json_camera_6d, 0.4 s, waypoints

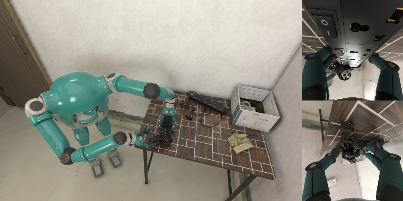R 2 244 1058, 73 16 66, -37 -73 58, 66, tips 0 -42 146, 12 41 147, -12 41 147. L 113 194 1175, -11 99 4, 99 11 -12, 62, tips 0 40 145, 12 -39 146, -12 -39 146. Camera 972, 0 -73 -68
{"right": {"position": [0.002, 0.244, 1.058], "rotation": [-0.576, 0.664, 0.476, -0.366, -0.731, 0.577], "gripper": 0.066, "thumb": [0.000, -0.042, 0.146], "index": [0.012, 0.041, 0.147], "middle": [-0.012, 0.041, 0.147]}, "left": {"position": [0.113, 0.194, 1.175], "rotation": [0.127, -0.029, 0.991, 0.986, 0.115, -0.123], "gripper": 0.062, "thumb": [0.000, 0.040, 0.145], "index": [0.012, -0.039, 0.146], "middle": [-0.012, -0.039, 0.146]}}

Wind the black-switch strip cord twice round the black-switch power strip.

{"right": {"position": [-0.007, 0.227, 1.035], "rotation": [-0.577, 0.664, 0.475, -0.366, -0.731, 0.576], "gripper": 0.066, "thumb": [0.000, -0.042, 0.146], "index": [0.012, 0.041, 0.147], "middle": [-0.012, 0.041, 0.147]}, "left": {"position": [0.114, 0.194, 1.175], "rotation": [0.122, -0.028, 0.992, 0.987, 0.110, -0.118], "gripper": 0.047, "thumb": [0.000, 0.009, 0.136], "index": [0.012, -0.013, 0.141], "middle": [-0.012, -0.015, 0.141]}}
